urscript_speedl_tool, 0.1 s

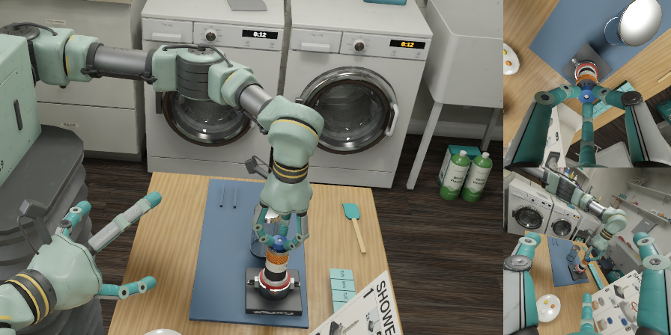R -133 556 591, 52 12 84, 85 0 -53, 142, tips 0 -82 147, 71 41 147, -71 41 147. L 107 738 792, 0 100 0, 28 0 96, 20, tips 0 18 146, 16 -10 146, -16 -8 146. Camera 899, 4 59 81, 100 -7 0

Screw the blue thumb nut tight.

speedl(in_tool([0.000, 0.000, 0.000, 0.00, 0.00, 0.00]), a=5) # right
rq_move(0) # right
set_thumb([0.000, 0.000, 0.000]) # right
set_index([0.000, 0.000, 0.000]) # right
set_middle([0.000, 0.000, 0.000]) # right
speedl(in_tool([0.001, 0.007, 0.002, 0.01, 0.00, 2.11]), a=5) # left
rq_move(246) # left
set_thumb([0.000, 0.000, 0.000]) # left
set_index([0.000, 0.000, 0.000]) # left
set_middle([0.000, 0.000, 0.000]) # left
